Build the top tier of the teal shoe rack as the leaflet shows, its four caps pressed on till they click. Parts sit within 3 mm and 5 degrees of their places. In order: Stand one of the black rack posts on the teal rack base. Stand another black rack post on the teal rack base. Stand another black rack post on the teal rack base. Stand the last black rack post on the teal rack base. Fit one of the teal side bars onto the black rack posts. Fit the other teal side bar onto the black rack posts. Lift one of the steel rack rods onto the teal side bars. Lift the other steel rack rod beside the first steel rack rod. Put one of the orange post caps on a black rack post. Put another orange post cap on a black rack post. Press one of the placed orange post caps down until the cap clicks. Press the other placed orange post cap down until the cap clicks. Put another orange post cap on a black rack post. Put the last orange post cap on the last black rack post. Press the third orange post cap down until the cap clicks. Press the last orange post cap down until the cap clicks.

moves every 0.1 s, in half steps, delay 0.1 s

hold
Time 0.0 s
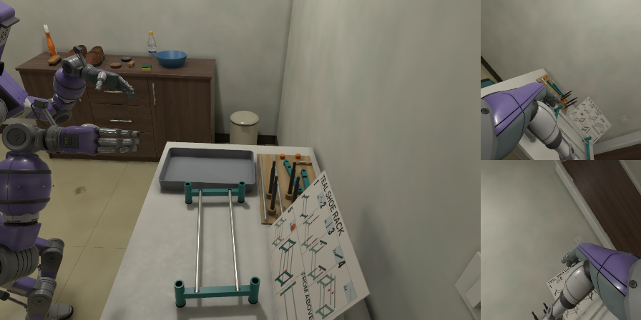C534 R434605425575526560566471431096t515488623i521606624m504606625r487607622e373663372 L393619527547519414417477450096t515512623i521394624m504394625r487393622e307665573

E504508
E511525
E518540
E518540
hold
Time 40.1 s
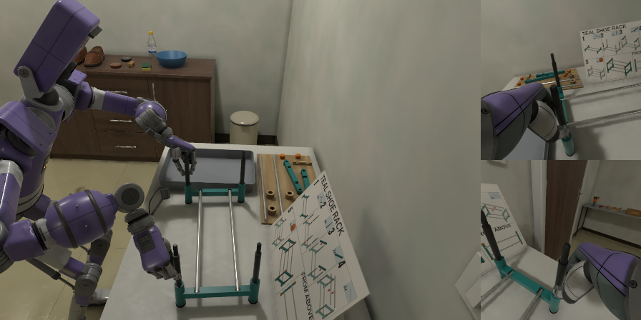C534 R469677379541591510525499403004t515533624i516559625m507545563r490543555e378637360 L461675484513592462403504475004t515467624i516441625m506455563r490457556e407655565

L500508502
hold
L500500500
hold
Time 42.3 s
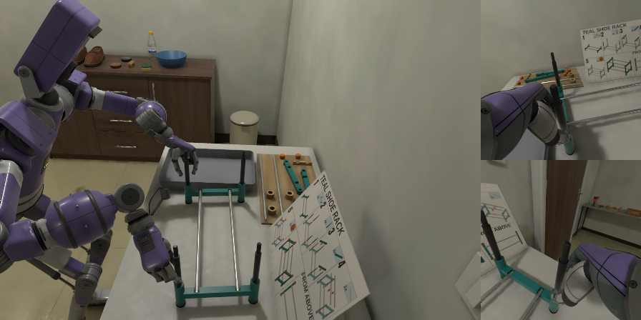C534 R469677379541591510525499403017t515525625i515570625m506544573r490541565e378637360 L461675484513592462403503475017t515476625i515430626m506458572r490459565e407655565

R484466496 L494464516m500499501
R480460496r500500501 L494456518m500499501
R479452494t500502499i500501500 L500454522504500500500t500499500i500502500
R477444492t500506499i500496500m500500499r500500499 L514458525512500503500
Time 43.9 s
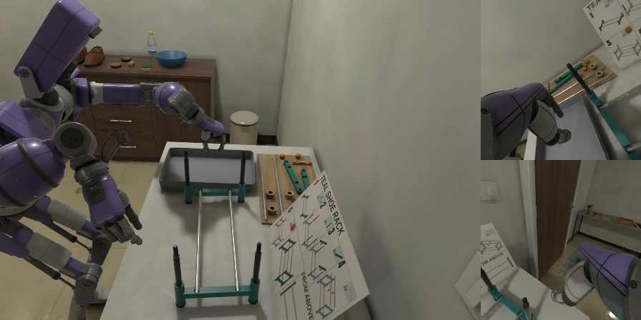C534 R452632369541591510525499403015t515526624i515568626m506543574r490540566e363616356 L484663504499600509402501481016t515475625i515432626m507456574r490460566e418633556

hold
B502500500
B510500500
B523500500
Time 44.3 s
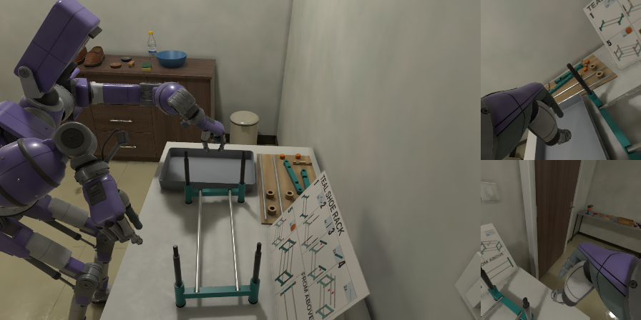C534 R453631369542590510525499403015t515526624i515568626m506543574r490540566e365616356 L484662504500600509402502481016t515475625i515432626m507456574r490460566e419633556

B536500499
B548501499
B557501499
B564501500
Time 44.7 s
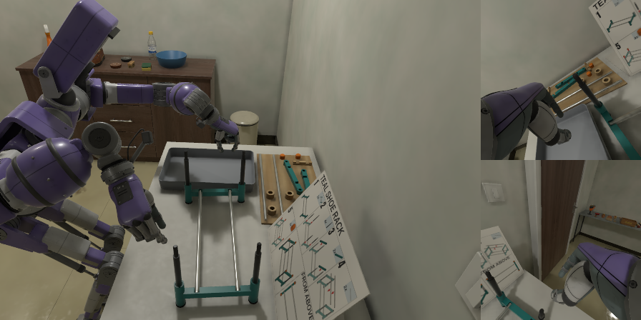C534 R471632371542590510524499403015t515526624i515568626m506543574r490540566e382616358 L502663506500600509402502481016t515475625i515432626m507456574r490460566e437633558

B567500499
B567500499
B565501499
R496498500 B562501500
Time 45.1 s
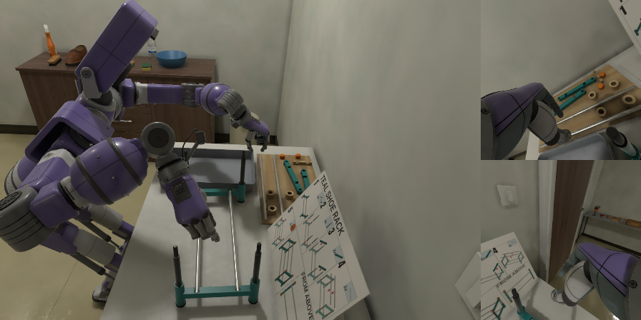C534 R495632373541591509524499403015t515526624i515568626m506543574r490540566e403616360 L527663508500600509402501481016t515475625i515432626m507456574r490460566e458633560

B555501500
B547500499
B536500499
B523500499
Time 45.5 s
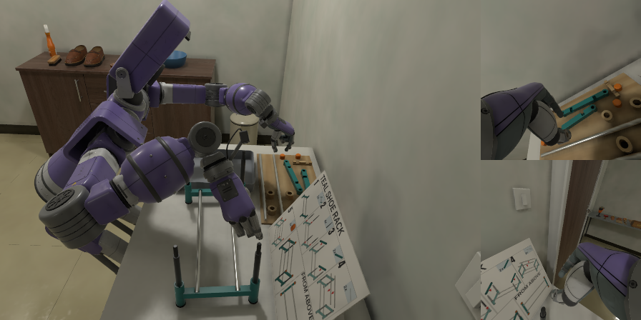C534 R519632375541591509524499403015t515526624i515568626m506543574r490540566e429616363 L550663510499600509402501481016t515475625i515432626m507456574r490460566e484633562

hold
hold
hold
L498498500
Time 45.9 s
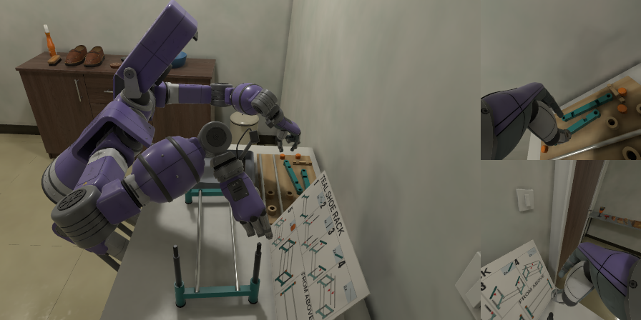C534 R519631375542590509524499403015t515526624i515568626m506543574r490540566e431616363 L551662510500600509402501482016t515475625i515432626m507456574r490460566e487633562

hold
hold
hold
hold
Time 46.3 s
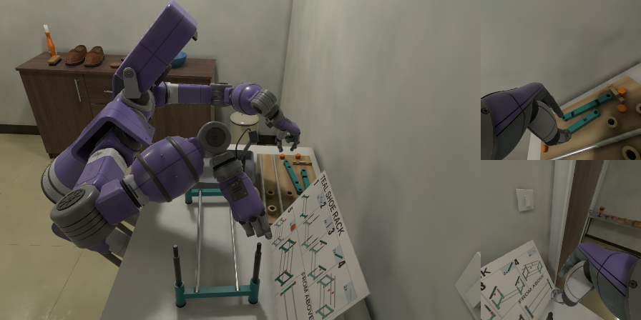C534 R520632375541591509524499403015t515526624i515568626m506543574r490540566e431616363 L552663510500600509402501482016t515475625i515432626m507456574r490460566e487633563

hold
R502476500500494500500 L502504500
R504450504500488500500 L504506502502500500500
R511428515500480500500e585564512 L506510503
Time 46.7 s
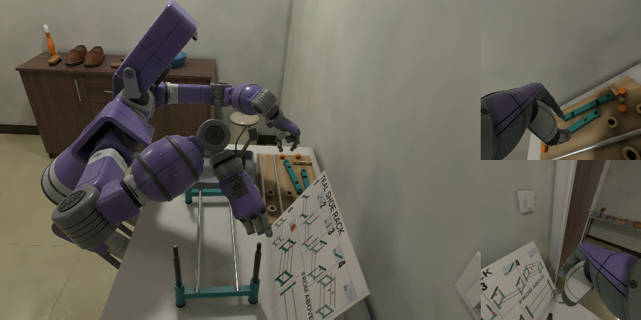C534 R520629376541590510526499404015t515526624i515568626m506543574r490540566e432617363 L552663510500600509402501481016t515475625i515432626m507456574r490460566e487633563

R521422530500474502500e608556524 L506512503504500500500
R537432556500470502500e605518532 L508516503504500500500
R547448579498470500500e585486532 L510516505504500500500
R556470594498472500500e573478533 L509520507504502502500
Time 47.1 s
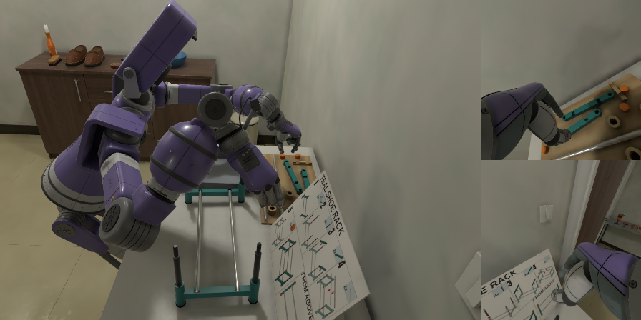C534 R525614384538591518544500410015t515526624i515568626m506543574r490540566e450625368 L553666511499599511402501482016t515475625i515432626m507456574r490460566e487634562

R559486598498472500500e561474532 L510520505506502503500
R563498602500472500500e553472531 L512524505506500501500
R563502602500474500500e551474533 L514526505506500501500
R563500602500474500500e560482544 L515526507508500501500
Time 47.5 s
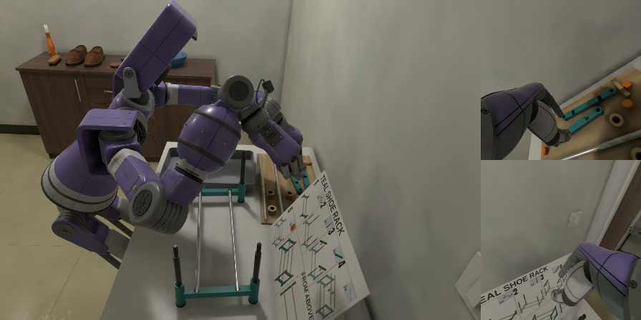C534 R537612404533591524560499420015t515526624i515568626m506543574r490540566e464620375 L556670512498599515402501482016t515475625i515432626m507456574r490460566e487635561

R563500602500474500500e565490552 L515528509508502501500
R563500600500474500500e565494558 L515528509508502501500
R563500602500474500500e557492558 L513526507506500503500
R563500604502474498500e556492564 L514526505508500503500
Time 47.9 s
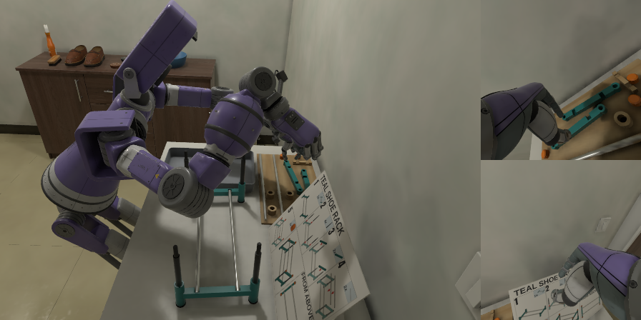C534 R551612428527592529575499434015t515526624i515568626m506543574r490540566e480616388 L559676514497598521401501483016t515475625i515432626m507456574r490460566e488637558

R563500602502474498500e552490565 L513528507508500501500
R563502602500474500500 L513530507508502501500
R561498602500474500500 L513526507506502501500
R561508600500472500500 L513526507506500501500
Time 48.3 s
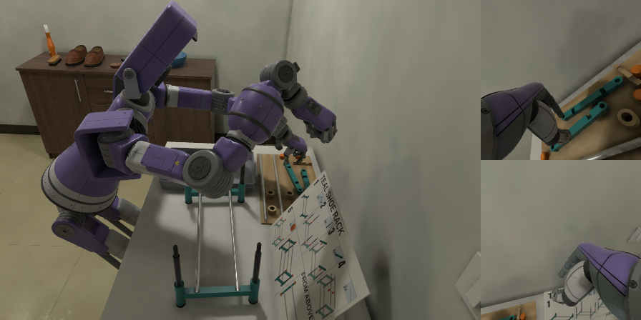C534 R564612449520592534586500450015t515526624i515568626m506543574r490540566e490614403 L562682516496596526401500484016t515475625i515432626m507456574r490460566e488639555

R561520596500470498500 L513526507506500501500
R558542590500468498500 L514524505506500501500
R553564581500466500500 L512522505506502503500
R540586562500466500500 L510518505506502501500
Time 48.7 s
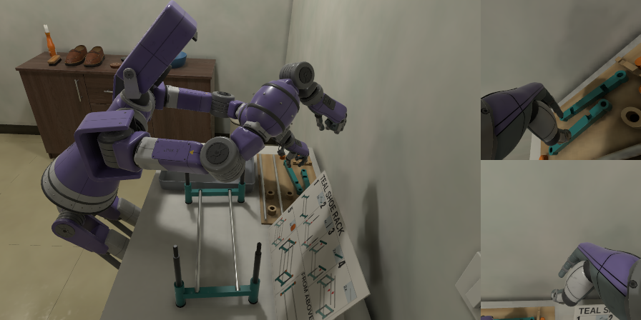C534 R574617466513592537594500467015t515526624i515568626m506543574r490540566e495615414 L564686517495595530401500484016t515475625i515432626m507456574r490460566e488640553

R530604545500466500500 L508516505504500500500
R518612522502470500500 L506514503504500500500
R509614509502474500500 L506512503
R504594500500480498500 L504508502502500500500
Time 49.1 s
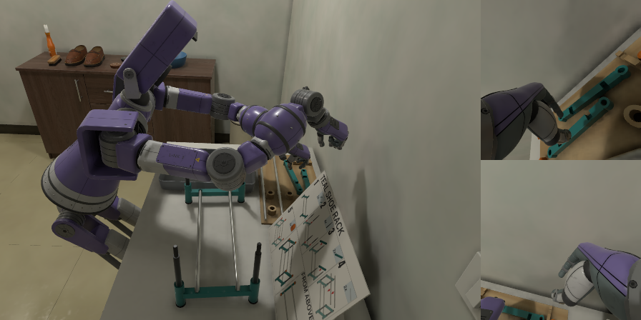C534 R579638475503592539599501490015t515526624i515568626m506543574r490540566e497625419 L566690518495594533401500484016t515475625i515432626m507456574r490460566e489641551

R500572500500484500500 L504506502502500500500
R500538500
R500516500
hold
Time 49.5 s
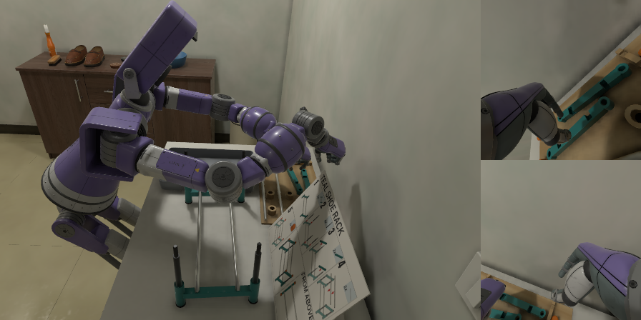C534 R579651475500592539600500499015t515526624i515568626m506543574r490540566e496634417 L566691519495594534401500484016t515475625i515432626m507456574r490460566e489641550

hold
L499524508
L499548516
L496560522e491522511
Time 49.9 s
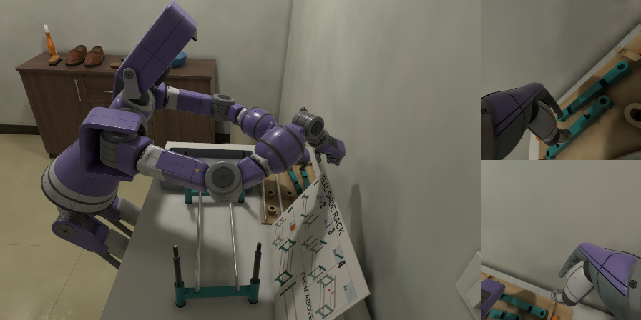C534 R579651475500592539600500499015t515526624i515568626m506543574r490540566e496634417 L566694520495594534401500484016t515475625i515432626m507456574r490460566e488642550

L496552520
L499534514
L499524508t500496500i500503500
L500508502t500494500i500506500
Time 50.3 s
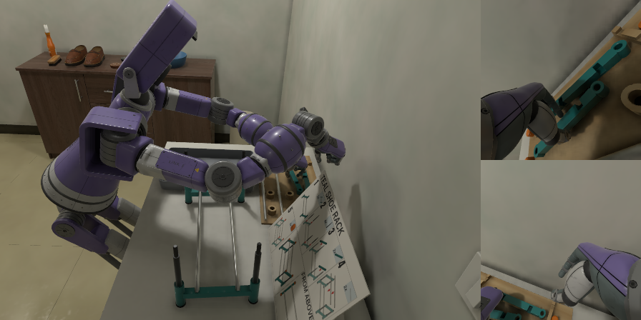C534 R579651475500592539600500499015t515526624i515568626m506543574r490540566e496634417 L566703523495594534401500484016t515475625i515432626m507456574r490460566e487646552

L500504500t500494500
L500502500t499495500i500506500
Lt500499500i500503500
Lt501495498i501506498m500500499
Lt501490497i502510497m500500497r500500497
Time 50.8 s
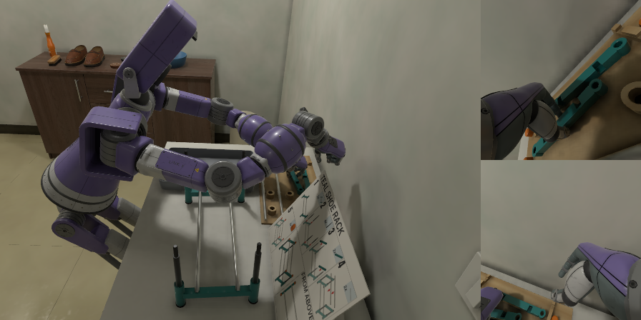C534 R579651475500592539600500499015t515526624i515568626m506543574r490540566e496634417 L566704523495594534401500484008t515470625i515438626m507456574r490460566e487647552

L500496500t501487496i502512496
R500508504 L498476500500502500500m500500497r500500497
R499516510 L494450501500504500500m500500497r500500497
R498526518500498500500 L479422506500514500500m500500497
R498530522 L461406508500526500500i502512496m500500497r500500497
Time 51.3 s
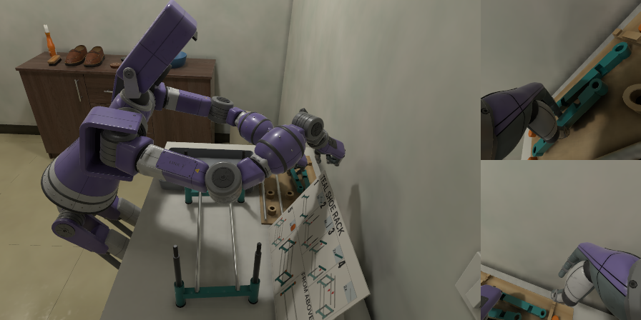C534 R579653476500592539600500499015t515526624i515568626m506543574r490540566e496636418 L565697523496594534401500487007t515469624i516439626m507456570r490460562e486644557

R500538526 L449398511500534500500e480454587
R499544530 L443398511500536500500m500500497r500499497e476450582
R499550532 L439398512500538502500e471452578
R499550532 L439400512500538502500m500500497r500499498e467456571
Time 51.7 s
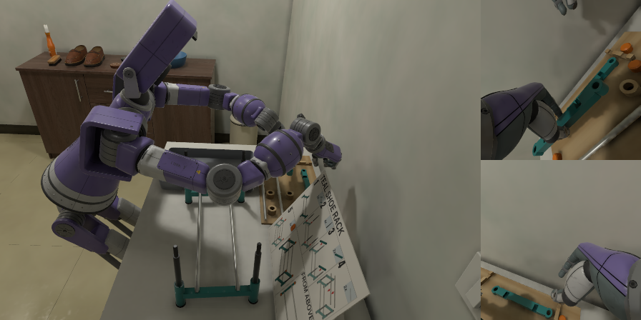C534 R579661482500592539600501500015t515526624i515568626m506543574r490540566e496640421 L555677525505594534401501510007t515469624i516439625m507456566r490459558e481635574

R499548532 L439398512500540502500e466458563
R499550532 L439398512500540502500m500499497r500499499e464456559
R499550532 L441398513500538500500e463454553
R499550532 L441398513500538500500
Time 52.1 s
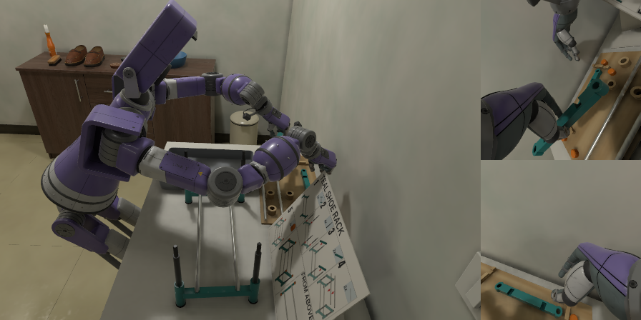C534 R579670487500592539600500500015t515526624i515568626m506543574r490540566e496643424 L544659528512594532406501534007t515469624i516439625m507455564r490459557e476628583

R499548534 L441398513500540502500r500499499
R499552532 L438402516500540502500
R499548532 L436422536500540502500
R499544528 L437454554500540502500
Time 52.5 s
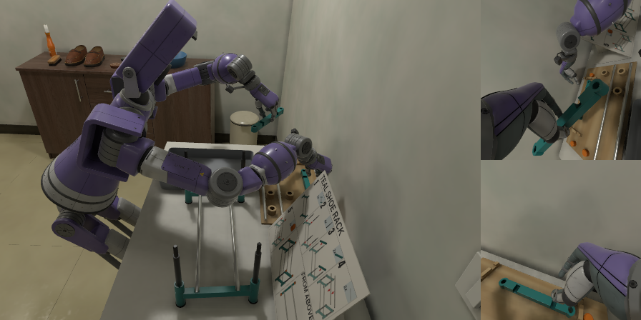C534 R579681494499592539600501500015t515526624i515568626m506543574r490540566e496648429 L532639530521594528419501558007t515469624i516439625m507455562r490457556e469620592

R497538528 L451504556498540500500
R500534522 L466542545498538500500
R501522516 L484560525500530502500
R499518508 L495552508500520502500
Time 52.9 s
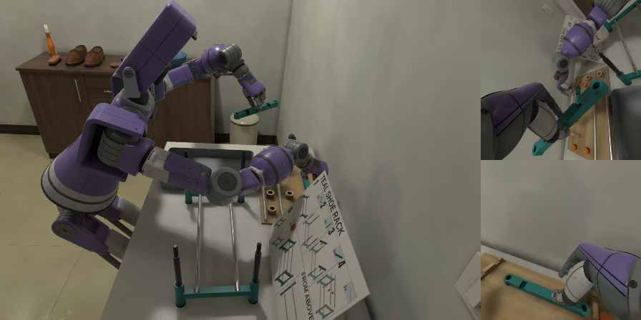C534 R579689500500592539600500500015t515526624i515568626m506543574r490540566e495651434 L521639541528594520440501580007t515469624i516439625m507455562r490457556e453624604

R499510506 L498534500
L498512500500504500500
R500498500
Lt502488497
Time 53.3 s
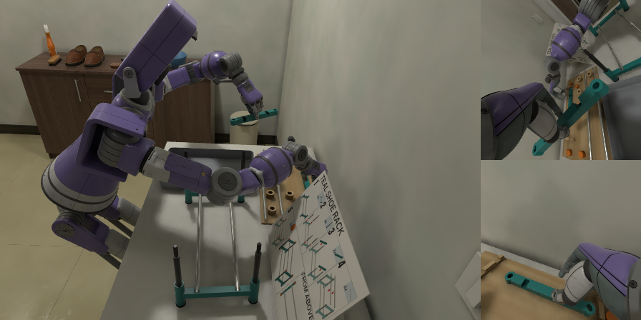C534 R578691501500592539600500500015t515526624i515568626m506543574r490540566e495652435 L521644541530594518446501584007t515469624i516439625m507455562r490457556e451626605

R500504500 L502500500
R499524510
R498546520e498512518
R498556522 Le498494502
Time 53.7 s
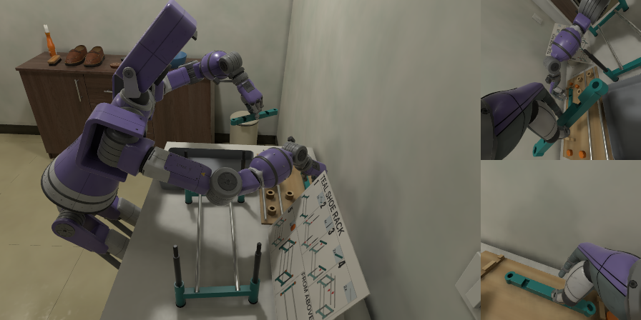C534 R578694502500592539600500500015t515526624i515568626m506543574r490540566e495653437 L521644541529594518445501584007t516469624i516439625m507455562r490457556e451627605

R500550520
R501534516500500498500
R499522510t500502500i500496500
R502510504t500504500i500494500
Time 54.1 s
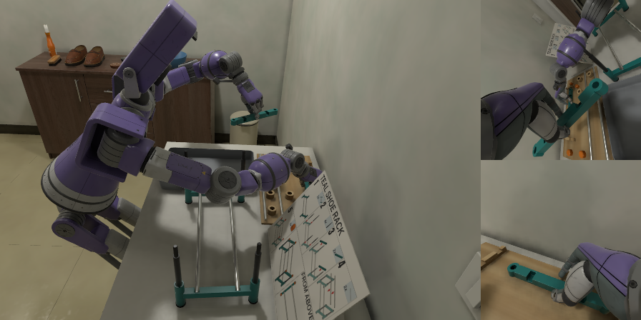C534 R578702506500592539600500500015t515526624i515568626m506543574r490540566e494655440 L521644541529594518445501584007t516469625i516439625m507455562r490457556e451626605

Rt500504500i500494500
Rt500504500i501493500
R500500500t500504500i501493500
Rt500501500i500496499
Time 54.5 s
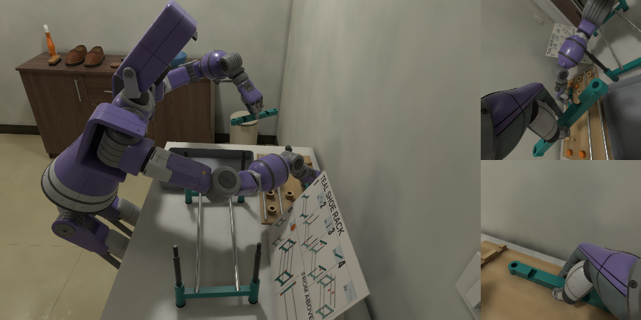C534 R578704506500592539600500500009t515529624i515562626m506543574r490540566e494656441 L521644541529594518445501584007t516469625i516439625m507455562r490457556e451626605

Rt501506498i501493497m500500498r500500498
R498498500t501511497i501490496m500500497r500500497
R498476500t502512496i502490496m500500497r500500497 L500498500
R498450498500502500500t501513497i502489497m500500497r500500497 L500494498
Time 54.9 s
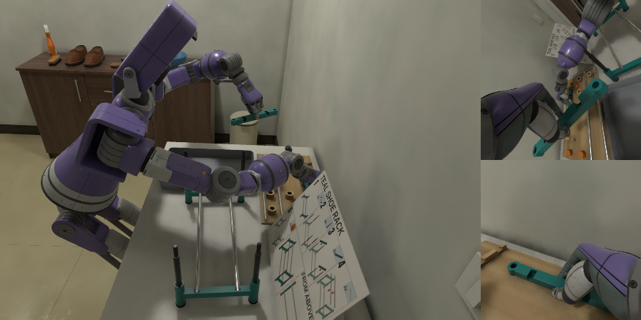C534 R578703506500592539600500500007t515529624i516560625m506544572r490540564e494655441 L521644541529594518445501584007t516469625i516439625m507455562r490457556e451626605

R493422487500506500500m500500497r500500497 L500490496
R482406476500510500500t501512497m500500497r500500497 L502490496
R477396468500514500500t501511497m500500497r500500497e507468444 L502490496
R473394463500516500500 L502488496
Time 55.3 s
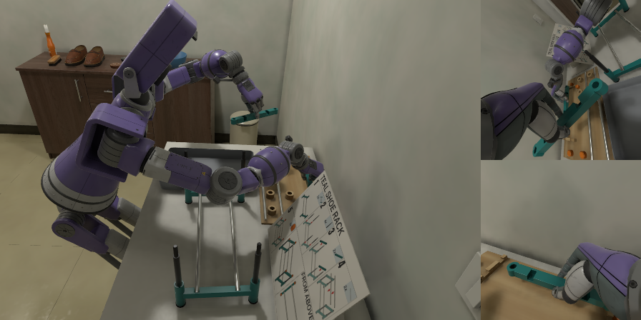C534 R577690504502592539600500496007t515531624i516561626m506544569r490540561e495652435 L522643540529594518445501584007t516469625i516439625m507455562r490457556e452625605

R473394461500516502500m500500497r500501497 L503488494
R473396463500514502500 L503488494
R473394463500514502500i502488496m500500497r500501498 L502488496
R473394463500516500500 L502488496502500500500
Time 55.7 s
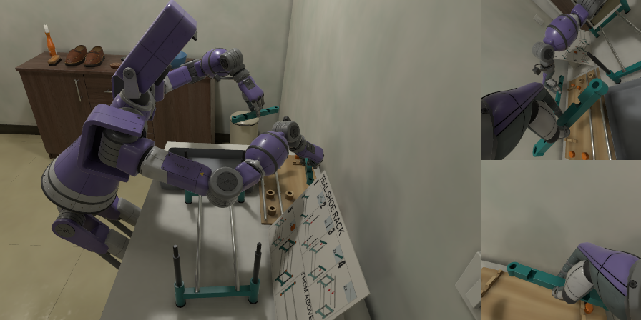C534 R572669496507592539599499485007t515530624i516560626m506544566r490541557e496645426 L522641539529594518445501584007t516469625i516439625m507455562r490457556e453624604

R473396463500516500500t502511497m500501498r500501499e506450478 L500490496
R475402466500514502500e506448482 L500492496
R480422474500512502500e503458488 L500494498
R486446483500508500500
